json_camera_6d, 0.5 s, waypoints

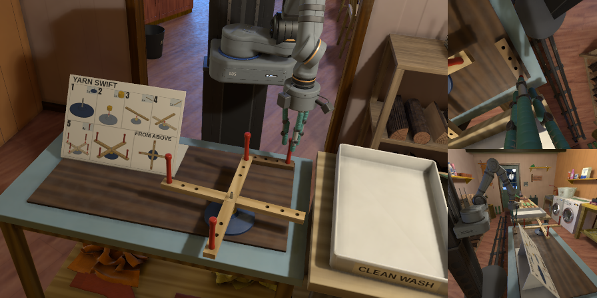R 205 -19 1263, -6 81 59, -4 -59 81, 29. Base. Camera 820, 6 -81 -59
{"arm": {"position": [0.205, -0.019, 1.263], "rotation": [-0.998, -0.020, -0.067, -0.042, -0.591, 0.806], "gripper": 0.029}, "base": [0.000, 0.000, 0.000]}

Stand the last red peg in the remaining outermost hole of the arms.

{"arm": {"position": [0.206, -0.020, 1.263], "rotation": [-0.998, -0.019, -0.066, -0.042, -0.589, 0.807], "gripper": 0.008}, "base": [0.000, 0.000, 0.000]}
